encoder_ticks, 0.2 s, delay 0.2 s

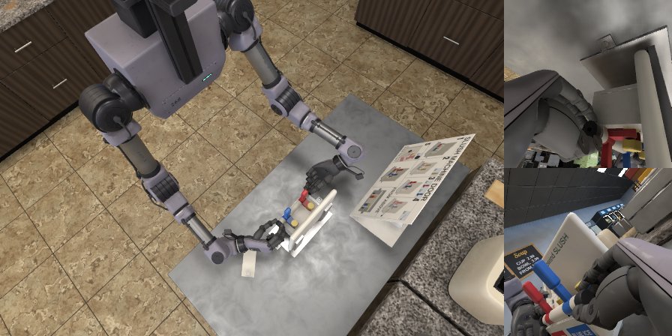R joints 9 6 60 118 -64 -41, 483 -57 963, 0 100 0, 96 0 28, 19, tips 15 27 125, 22 61 126, 5 62 126, -11 40 66, -27 37 59. L joints 26 7 63 63 -109 112, 481 128 960, 1 -100 0, 50 0 87, 19, tips 15 -29 125, 22 -62 126, 5 -63 126, -11 -40 66, -27 -38 60. Torso joints 619. Base. Camera 643 -246 2010, -34 25 -91, 71 70 -7
2155,2115,2736,3394,1324,1583,19,15,27,125,22,61,126,5,62,126,-11,40,66,-27,37,59,2339,2131,2764,2760,804,3321,19,15,-29,125,22,-62,126,5,-63,126,-11,-40,66,-27,-38,60,619,0,0,2048

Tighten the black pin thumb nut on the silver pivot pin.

2071,2083,2975,3048,1432,2146,2,17,46,119,22,56,123,5,55,122,-11,40,63,-27,37,56,2209,2142,2968,2741,974,3119,2,16,-42,122,21,-56,123,5,-56,123,-11,-40,61,-27,-38,55,619,0,0,2048
